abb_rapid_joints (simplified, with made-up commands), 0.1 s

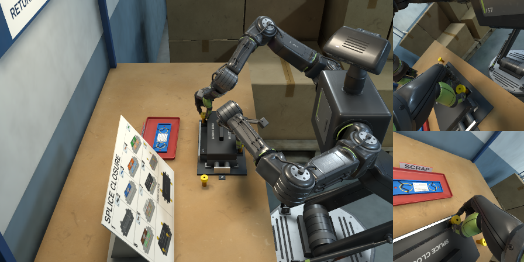R joints 124 13 -115 89 90 -92 117, 527 -86 92, 0 1 -100, 66 -75 0, 9, tips 13 30 124, 16 63 125, 7 45 63, -10 41 57, -22 41 51. L joints 104 42 -88 102 130 -74 -49, 393 83 93, -1 0 -100, 30 95 0, 10, tips 16 -29 124, 16 -63 125, 7 -45 63, -10 -42 56, -22 -42 51. Torso joints 241. Base. Camera 491 1135 996, 4 -78 -63, -100 -3 -2
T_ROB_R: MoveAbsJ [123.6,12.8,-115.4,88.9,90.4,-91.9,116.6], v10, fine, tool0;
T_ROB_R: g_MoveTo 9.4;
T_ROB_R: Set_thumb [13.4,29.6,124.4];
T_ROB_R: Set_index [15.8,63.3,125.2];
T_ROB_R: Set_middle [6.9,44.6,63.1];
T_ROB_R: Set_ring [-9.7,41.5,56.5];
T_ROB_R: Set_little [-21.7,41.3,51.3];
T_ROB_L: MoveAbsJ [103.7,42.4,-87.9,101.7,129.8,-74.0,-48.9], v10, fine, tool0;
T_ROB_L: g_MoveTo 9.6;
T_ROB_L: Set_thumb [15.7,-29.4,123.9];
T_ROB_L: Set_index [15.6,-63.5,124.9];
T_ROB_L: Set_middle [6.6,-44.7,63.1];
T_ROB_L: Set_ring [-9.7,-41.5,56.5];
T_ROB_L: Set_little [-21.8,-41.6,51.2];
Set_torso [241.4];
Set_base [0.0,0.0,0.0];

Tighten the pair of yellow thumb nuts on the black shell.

T_ROB_R: MoveAbsJ [122.1,3.5,-119.3,73.3,102.0,-103.3,132.6], v800, fine, tool0;
T_ROB_R: g_MoveTo 0.0;
T_ROB_R: Set_thumb [17.8,44.5,120.4];
T_ROB_R: Set_index [17.3,50.0,121.2];
T_ROB_R: Set_middle [6.9,45.2,62.4];
T_ROB_R: Set_ring [-10.5,42.2,55.8];
T_ROB_R: Set_little [-21.6,41.9,50.6];
T_ROB_L: MoveAbsJ [100.5,33.8,-84.7,91.0,135.0,-90.8,-73.0], v500, fine, tool0;
T_ROB_L: g_MoveTo 0.0;
T_ROB_L: Set_thumb [15.5,-40.8,120.9];
T_ROB_L: Set_index [17.5,-50.8,120.9];
T_ROB_L: Set_middle [6.6,-44.8,63.1];
T_ROB_L: Set_ring [-10.6,-42.2,55.8];
T_ROB_L: Set_little [-21.4,-41.3,51.3];
Set_torso [240.1];
